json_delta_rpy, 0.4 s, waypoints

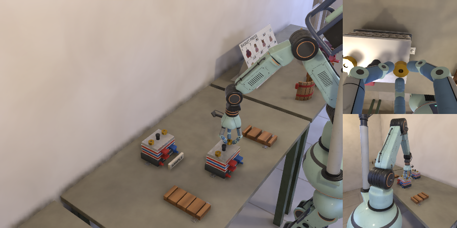R 387 259 130, 1 1 -100, -42 -91 -1, 27, tips 0 -20 147, 19 11 147, -20 11 147. Base. Camera -301 1522 1269, 52 -63 -57, -78 -62 -2

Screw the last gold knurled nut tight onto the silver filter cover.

{"arm": {"position": {"x": -1.8, "y": -0.4, "z": 0.7}, "rotation": {"roll": -0.4, "pitch": 0.1, "yaw": 55.2}, "grip": 0.22, "thumb": {"thumb_x": 0.0, "thumb_y": -3.5, "thumb_z": 0.0}, "index": {"index_x": 1.1, "index_y": 0.6, "index_z": -0.1}, "middle": {"middle_x": -0.5, "middle_y": 1.1, "middle_z": 0.1}}, "base": {"forward": 0.1, "left": -0.1, "turn_left": 0.0}}
